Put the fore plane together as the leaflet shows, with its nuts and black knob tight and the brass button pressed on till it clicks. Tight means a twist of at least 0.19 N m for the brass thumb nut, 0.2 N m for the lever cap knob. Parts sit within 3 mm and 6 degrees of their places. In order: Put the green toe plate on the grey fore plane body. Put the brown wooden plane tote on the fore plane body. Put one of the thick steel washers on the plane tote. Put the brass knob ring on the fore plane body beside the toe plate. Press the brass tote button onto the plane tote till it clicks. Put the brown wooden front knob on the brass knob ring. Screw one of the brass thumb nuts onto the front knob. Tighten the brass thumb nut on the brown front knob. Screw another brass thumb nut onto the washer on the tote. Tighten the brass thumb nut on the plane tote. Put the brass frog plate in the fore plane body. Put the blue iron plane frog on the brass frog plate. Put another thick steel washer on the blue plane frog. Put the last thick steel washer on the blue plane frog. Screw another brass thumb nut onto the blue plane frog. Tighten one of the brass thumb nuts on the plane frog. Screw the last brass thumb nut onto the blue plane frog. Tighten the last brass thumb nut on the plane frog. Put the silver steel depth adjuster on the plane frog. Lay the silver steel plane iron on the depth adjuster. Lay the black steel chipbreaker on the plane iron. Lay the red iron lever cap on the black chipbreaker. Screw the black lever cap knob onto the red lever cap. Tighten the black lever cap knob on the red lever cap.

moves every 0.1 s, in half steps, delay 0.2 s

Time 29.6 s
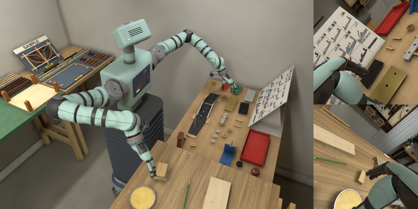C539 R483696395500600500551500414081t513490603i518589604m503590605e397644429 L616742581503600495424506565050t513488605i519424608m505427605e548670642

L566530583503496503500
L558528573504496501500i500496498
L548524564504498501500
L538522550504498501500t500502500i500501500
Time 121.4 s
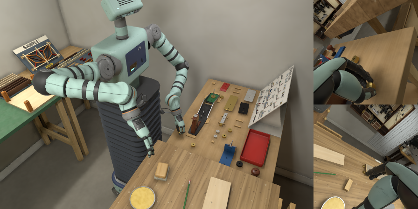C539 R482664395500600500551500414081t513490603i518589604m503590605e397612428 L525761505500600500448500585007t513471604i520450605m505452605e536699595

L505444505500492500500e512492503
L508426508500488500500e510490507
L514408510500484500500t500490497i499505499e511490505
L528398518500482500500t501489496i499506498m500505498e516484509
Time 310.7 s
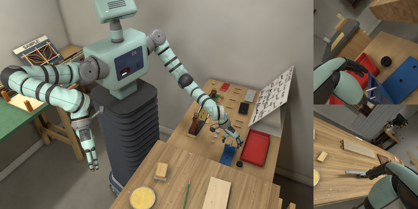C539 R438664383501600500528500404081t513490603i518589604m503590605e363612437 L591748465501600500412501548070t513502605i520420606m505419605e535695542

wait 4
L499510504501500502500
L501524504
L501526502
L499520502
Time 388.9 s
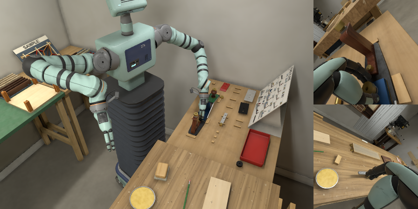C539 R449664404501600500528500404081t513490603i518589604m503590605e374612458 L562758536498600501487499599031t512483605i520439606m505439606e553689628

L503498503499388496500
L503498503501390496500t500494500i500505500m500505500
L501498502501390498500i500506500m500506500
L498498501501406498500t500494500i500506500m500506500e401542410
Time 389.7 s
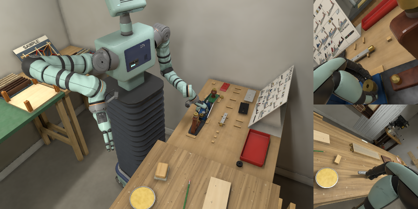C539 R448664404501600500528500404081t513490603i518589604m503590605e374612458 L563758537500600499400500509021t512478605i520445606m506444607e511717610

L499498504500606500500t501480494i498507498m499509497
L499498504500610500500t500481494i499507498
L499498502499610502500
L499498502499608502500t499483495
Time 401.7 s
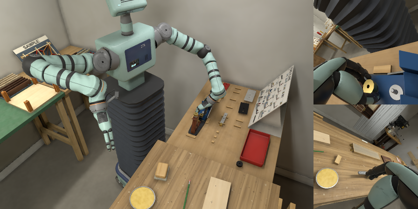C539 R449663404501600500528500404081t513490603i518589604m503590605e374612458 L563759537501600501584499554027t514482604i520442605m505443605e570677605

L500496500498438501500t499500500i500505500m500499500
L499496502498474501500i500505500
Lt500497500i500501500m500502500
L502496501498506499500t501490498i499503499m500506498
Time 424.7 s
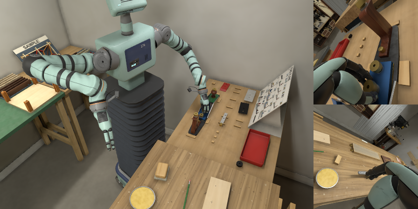C539 R449664404500600500528500404081t513490603i518589604m503590605e374612458 L569757547500600500470500595020t514479604i521446606m505447605e547689637

L498498501498418499500t500502500i500498500m500497500
L499496502498402499500t501502500i500497500m500497500
L501496502501398498500t500498500i499506500m500504500
L501496502502398499500t499499500
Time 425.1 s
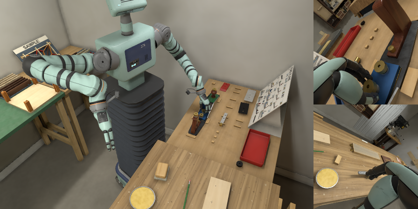C539 R449663404501600500528500404081t513490603i518589604m503590605e374612458 L569757547499600499427500568025t513481604i521444606m505444605e527705633

L500498500502410499500e399550403
L498500499502448499500t500498500i500504499m501500500
L498498501501494498500t501490498i499506498m500503498
L499498504501546498500t502484496i499508497m500507497
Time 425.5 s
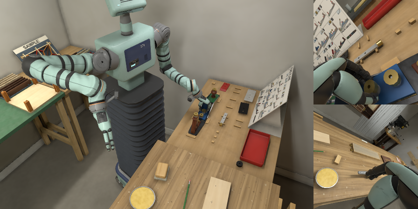C539 R449664404501600500528500404081t513490603i518589604m503590605e374612458 L569757547499600500401499515022t512481605i520447606m505446606e508716615

L499498504501586498500t502482495i498509497m499509496
L499498504498600499500e627428596
L499498502499604502500i498510496
L499498502499604502500
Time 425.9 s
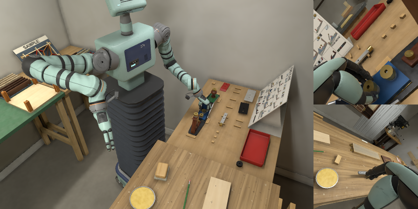C539 R449663404501600500528500404081t513490603i518589604m503590605e374612458 L568757547501600500422501563018t514478604i520448606m505447605e524707631

L501496504499588502500t500489497i499507498m500506498
L505496505499546502500t500497500i500501500m500501500
L503498503499500502500t500501500i500499500m500499500
L499498502499452502500t499501500i499499500m500498500
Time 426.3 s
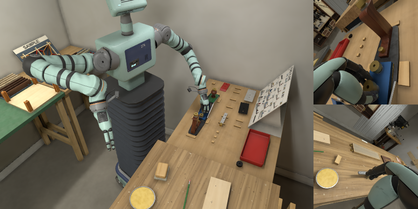C539 R449664404500600500528500404081t513490603i518589604m503590605e374612458 L568758547500600500470500596019t515478604i521447606m505447605e548689637

L499498502499416502500t499501500i499498500m500497500
L503496505498402499500t500502500i500497500m500497500
L503496503501400498500t498495500i500502499m501500500
L500498500501398498500i500503499m501500500
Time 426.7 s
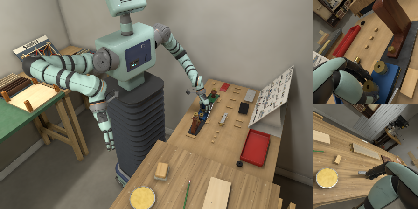C539 R449663404501600500528500404081t513490603i518589604m503590605e374612458 L569757547499600499427500568024t514480605i520444606m505443605e529704633

L498498499502410499500t499498500
L498498499502448499500t502491498i499504499m500503499
L501498502503494497500t503486496i498508498m500506498
L501498502501546498500t502484495i498510497m499508497
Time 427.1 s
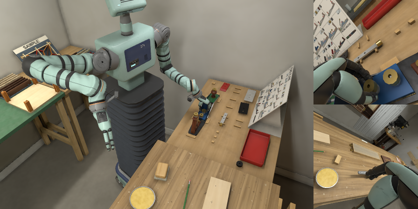C539 R448664404501600500528500404081t513490603i518589604m503590605e374612458 L568757547499600499401499515020t512478604i520446605m505443605e508716615

L503498503498584499500t501489497i499507498m500506498e597450592
L503498505498600499500t500487496i499507498
L501498502500604500500t500485496i499507498m500505498
L500498500499604502500t499484495i499508497
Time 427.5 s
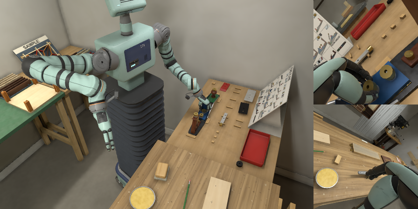C539 R449663405501600500528500404081t513490603i518589604m503590605e374612458 L568758547501600500429501570018t515477604i520447605m505445605e525707631

L501498502499588502500t499490497i499506498m500504498
L505496504499546502500t501498500i500501500m500501500
L504496501499500502500t501501500i500499500m500499500
L502498501499452502500t500502500i500498500m500498500
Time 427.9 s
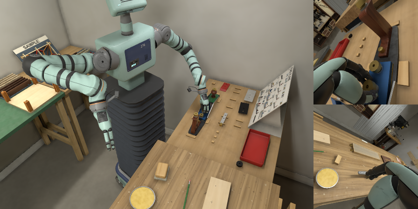C539 R449664404500600500528500404081t513490603i518589604m503590605e374612458 L568758547500600500470500595019t516478604i520446605m505445605e547689637

L501498502498416499500t499502500i500498500m500498500
L501496502499402498500t500502500i500497500m500497500
L501496502501400498500t498499500i499500500m500503501
L500496500500400500500
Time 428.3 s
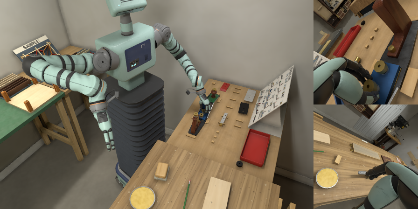C539 R449663404501600500528500404081t513490603i518589604m503590605e374612458 L569758547499600499427500568024t515480605i520444605m505443605e528704633

L498498499501410498500t498499500i499500500
L498498499502446499500m500506500e445524439
L500498500502494499500t500494499i500503499m500503498
L501500502501548498500t501487497i500506498m500506497
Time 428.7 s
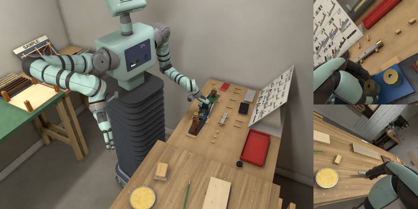C539 R448664404501600500528500404081t513490603i518589604m503590605e374612458 L569757547500600499401500514023t513480605i519443605m505445607e508716616

L499500502500586500500t501483495i500508498m500508496
L499498502500600500500t501483495
L499496502498604499500t499484495m500509496
L500498500499604502500i499506498
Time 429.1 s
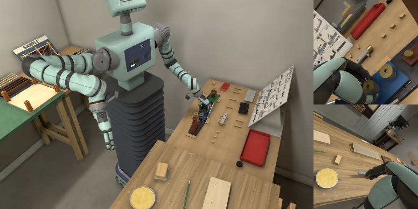C539 R449663405501600500528500404081t513490603i518589604m503590605e374612458 L568758547501600500429500570018t515477604i520446605m505445605e525707631

L502496501499588502500t499490498i499504499m500506498
L505494504498546501500t500498500i500501500m500502500
Lt500501500i500499500m500499500
Lt499501500i500498500m500498500
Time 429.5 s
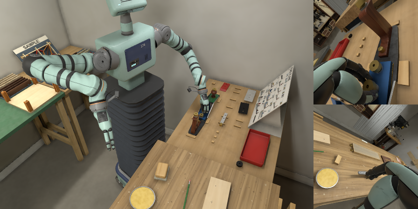C539 R449664404500600500528500404081t513490603i518589604m503590605e374612458 L568758547501600500471501596019t516477604i520446605m506445605e547689637

Lt499502500i500498500m500498500
L501498502t499502500i500497500m500497500
Lt500503500i500496500m500497500
Li500497500
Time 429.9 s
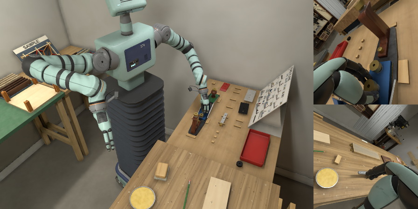C539 R449663404501600500528500404081t513490603i518589604m503590605e374612458 L569757547500600499471501596024t515479604i521444605m506443606e548688637

Lt499503500
L499498502500498500500t499502499
L499498504500496500500t499502499
L498498501499468502500i500501500
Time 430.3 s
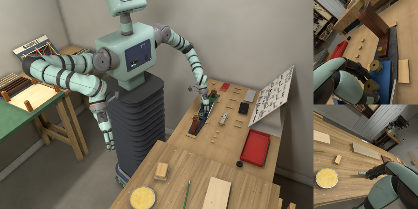C539 R449664404501600500528500404081t513490603i518589604m503590605e374612458 L569758547500600500470500595028t515482604i521441605m506441606e548689637

L498498501499430502500
L499496502500408500500t499500501i500499500m500498500
L501496502501402498500t498501501i499500501m500502500
L499496502501400498500t498497501i499504501m500506500
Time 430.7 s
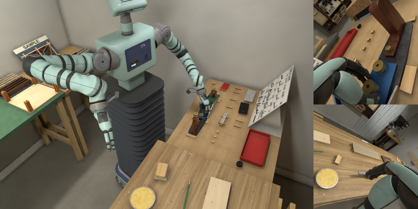C539 R449663404500600500528500404081t513490603i518589604m503590605e374612458 L569758547499600499426499567030t514483604i521441605m506440606e531702634

L499496502501402498500t499495500e384564403
L499498502503430497500i500507500m500506500
L498498499503468497500t500495500i500502499m499500499
L500498500501520498500t500496500
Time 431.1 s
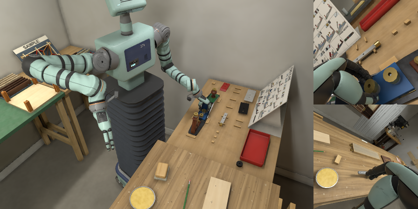C539 R448664404501600500528500404081t513490603i518589604m503590605e374612458 L569757547499600499401499517023t513480604i520444606m506445606e509715617

L501498502501570498500i500505498m500504498e581462581
L501498504500596500500t501490498i499508499m500508498
L499498504499602502500t501484495i499511498m500511497
L499498502498604501500t500483494i498510497
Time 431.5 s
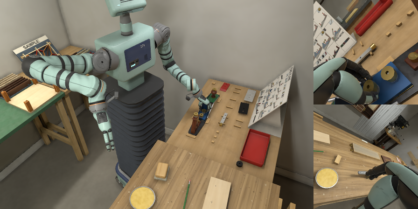C539 R449663404501600500528500404081t513490603i518589604m503590605e374612458 L568758547501600501416500555020t514478605i520446605m506445605e522708629

L499498502498602501500t500485495i498509497m499509497
L503496505499570502500t500493499i499503499m500504499
L503496505499524502500t501500500i500499500m500499500
L499498502499474502500t499501500i500499500m501498500
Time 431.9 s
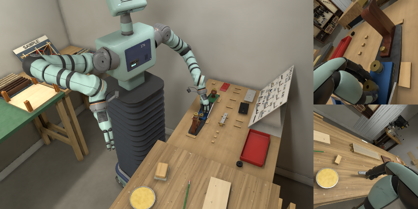C539 R449664404500600500528500404081t513490603i518589604m503590605e374612458 L569758547501600500471500596019t515478605i520446606m505446605e547689637

L499498502499430502500t499502500i500498500m500497500
L501496502500406500500t499502500i500497500m500497500
L501496502500400500500t498499500i500502500m500501500
L501496502501400498500t499492499i499505499m500504499
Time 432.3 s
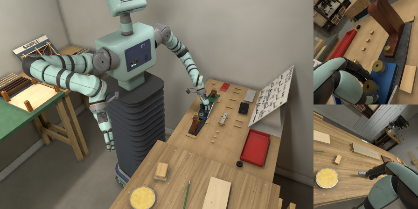C539 R449663404501600500528500404081t513490603i518589604m503590605e374612458 L569758547499600500433500575024t514480605i520444606m505443606e532701634

L500498500501400498500t500485497i499509498m500507498
L498498499501426498500t502480494i498511496m499509496
L499498502503468497500i498510497m499507497
L501498502502522499500i498511497m499509497e526490526
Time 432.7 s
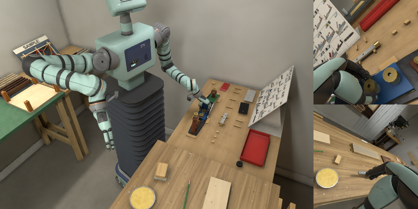C539 R448664404501600500528500404081t513490603i518589604m503590605e374612458 L568758547499600499401500514019t512477604i520446605m505445605e509715617

L501498502501570498500
L501498502498594499500
L499498502499602502500e634414584
L500498500499604502500
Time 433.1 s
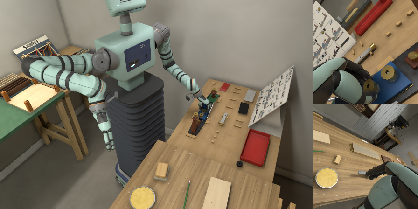C539 R449663404501600500528500404081t513490603i518589604m503590605e374612458 L568758547501600500416501554018t513477604i520446606m504446605e522709629

L498498499499602502500t501484495i499510497m500507497
L501496502499570502500t501493499i499504499m500503499
L503496503499524502500t501500500i500499500m501500500
L500498500499474502500t500501500i499499500m500499500
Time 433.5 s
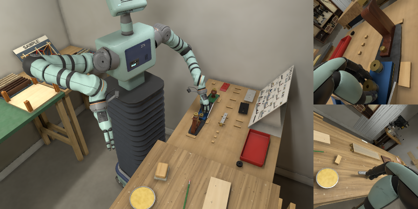C539 R449663404500600500528500404081t513490603i518589604m503590605e374612458 L568758547501600500469500595018t514477604i521446606m504446605e548688637

L498498499498430501500t499501500i500498500m500498500
L499496502498408499500t499501500i500497500m499497500
L501496504501400498500t499498500i500502500m501500500
L501496502501398498500i500507499m501500500
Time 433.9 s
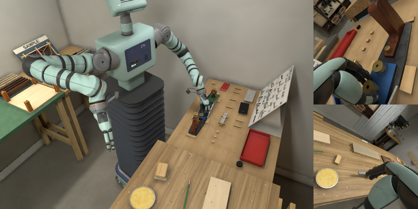C539 R449663404501600500528500404081t513490603i518589604m503590605e374612458 L568758547499600499434500575024t513480605i520444606m504444605e533701635

L500498500501400498500m501500500
L500498500502428499500t501493499i499504499m500502500
L499498502502468499500t502486496i498505498m500505498
L501498504501520498500t502481494i498508497m500508497e523488527
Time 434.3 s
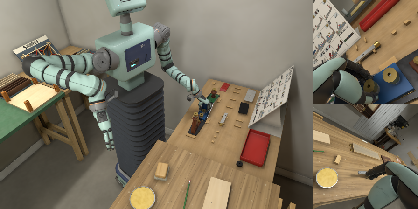C539 R448664404501600500528500404081t513490603i518589604m503590605e374612458 L569757547499600499401499515021t512478605i521446606m505444605e509715617

L501498504501570498500i498509497
L501498504500596500500t502482494i498510497m500508497
L501498502500602500500e633414581
L500498500499604502500t500483495
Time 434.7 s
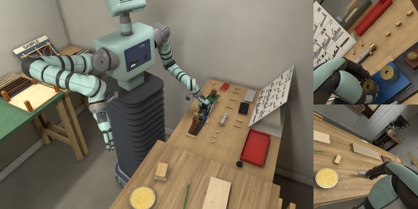C539 R449663405501600500528500404081t513490603i518589604m503590605e374612458 L568758547501600500422500563018t515476604i520446606m505445605e522708629

L500498500499602502500t499485496i499509497m500507498
L503496503498568501500t500493498i500504499m500503499
L505496504t501500500i500499500m500499500
L502496501499476502500t500501500i500498500
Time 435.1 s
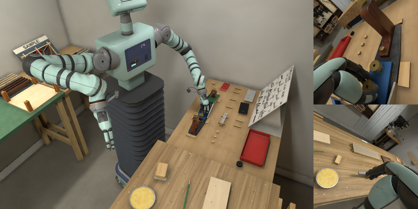C539 R449663404500600500528500404081t513490603i518589604m503590605e374612458 L568758547501600500469500595018t515477604i520447606m505445605e548688637

L500496500499430502500t499502500i499498500m500498500
L501498502499406502500i500497500m500497500
L501498502500400500500t498499500i500502500m500499500
L499496502501398498500t499493499i500505499m500503500
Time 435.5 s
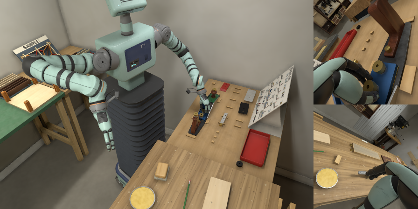C539 R449663404501600500528500404081t513490603i518589604m503590605e374612458 L569758547499600500433499575024t514480604i520444606m505443605e534700635

L500496500501400496500t500486497i499508498m500506498
L500498500503428497500t501481494i498510496m500509497
L500498500502468499500i498510497
L502498501501522498500t503482495
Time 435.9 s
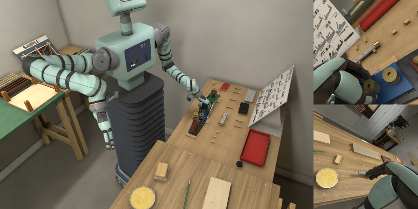C539 R448664404501600500528500404081t513490603i518589604m503590605e374612458 L568758547499600499401500517019t512477604i520445605m505445605e510715617

L501496502499570498500t504484496e579460581
L501496502498596499500t504483495
L501498502499602502500t503482494
L500498500499604502500
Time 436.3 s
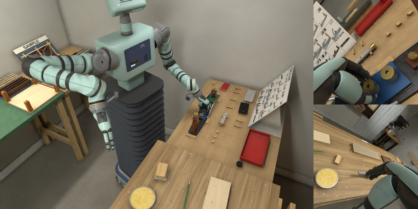C539 R449663405501600500528500404081t513490603i518589604m503590605e374612458 L568758547501600500422501563019t514477604i520446605m506445604e523708630

L498498499499602502500t501484495m499506498
L502496501499568502500t500493498i499504499m500503499
L503496503t501501500i500499500m501500500
Lt499501500i500499500m501499500
